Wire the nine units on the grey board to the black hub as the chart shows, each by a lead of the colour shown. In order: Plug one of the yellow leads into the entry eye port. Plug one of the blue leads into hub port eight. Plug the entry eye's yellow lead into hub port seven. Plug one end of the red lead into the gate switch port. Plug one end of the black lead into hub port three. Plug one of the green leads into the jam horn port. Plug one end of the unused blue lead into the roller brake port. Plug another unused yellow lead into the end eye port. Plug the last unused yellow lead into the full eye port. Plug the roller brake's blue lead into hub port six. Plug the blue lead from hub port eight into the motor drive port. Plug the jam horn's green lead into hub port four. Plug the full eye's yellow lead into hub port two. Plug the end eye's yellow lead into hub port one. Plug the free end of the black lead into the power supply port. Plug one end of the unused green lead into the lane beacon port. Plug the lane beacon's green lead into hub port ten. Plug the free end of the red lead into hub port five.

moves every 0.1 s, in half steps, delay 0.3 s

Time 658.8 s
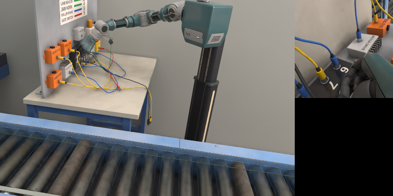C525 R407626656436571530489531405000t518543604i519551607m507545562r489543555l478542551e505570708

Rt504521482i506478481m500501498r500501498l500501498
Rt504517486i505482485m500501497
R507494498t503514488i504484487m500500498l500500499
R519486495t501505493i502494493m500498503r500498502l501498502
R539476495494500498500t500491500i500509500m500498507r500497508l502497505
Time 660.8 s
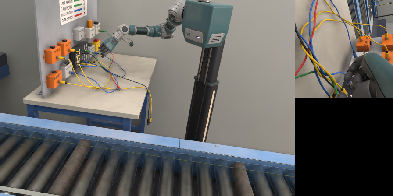C525 R439628663439579508488500401011t518528607i518565608m507543574r490541566l478539559e545588714

R498498496
hold
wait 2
R508516486499500492500i500499499
R512534474498500486500t500505499i500495498m500500499r500500499l501500499
R513542467499500482500t500502500i500498500m499500500r500499500l501500500
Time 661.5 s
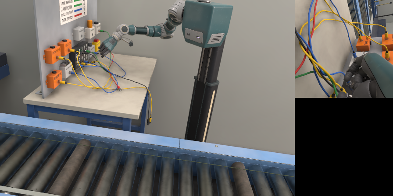C525 R439627663439579508488500401011t517529606i518565608m507543574r490541566l478539559e544588714

R511540468498500483500t501506498i501495498m500500499r500500499l500500499
R509534479498500489500t500499501i500501501m500500501r500500501l500500501
R504528491
R502518497
R503512500
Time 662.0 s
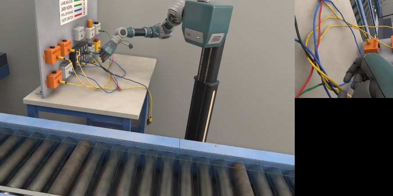C525 R442637657450586506488500401004t518533605i518561606m506543574r490540566l479539559e539589713

Rr500500499
hold
hold
Rt500505500i500495500
R501500498
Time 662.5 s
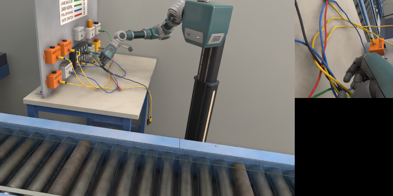C525 R442640657450586506488500401008t517531607i518563608m506543575r490540566l479539560e539590713

Ri500495500
Ri501495500
Rt500501500i501495500
Rt500501500i501495500
Rt500502500i500495500
Rt500503500i500495499
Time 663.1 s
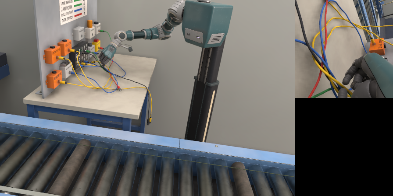C525 R442641657450586506488500401000t518536607i519557608m506543575r490540566l479539560e539590713

Rt500504499i501495498
Rt500505499i501495498
Rt500501499i500498499
Rt500504497i500496497m500500499r500500499l500500499
Rt500506496i501494496m500500497r500500497l501500497
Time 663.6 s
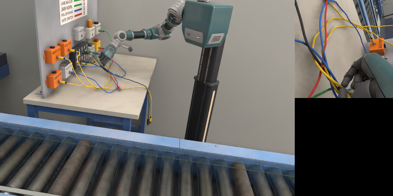C525 R442641657450586506488500401000t518537607i519552609m506543575r490540566l479539560e539590713

hold
Rm500500497r500500497l501501497
Rm500500497r500500497l501500497
Rm500500497
Rm500500497r500500497l500500498
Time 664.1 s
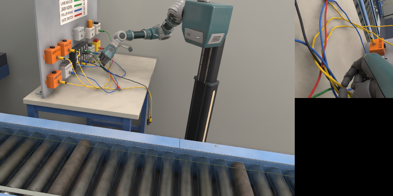C525 R442640657450586506488500401000t518537607i519552608m507543572r490540563l479539557e539590713

Rm500500497l500500498
Rm500500497r500501497l500500498
Rm500500497l500501498
Rm500500497r500501498
R504498498r500501498l500501499
R508494493500502500500m500501498l500501499
R513488490500506503500r500501499
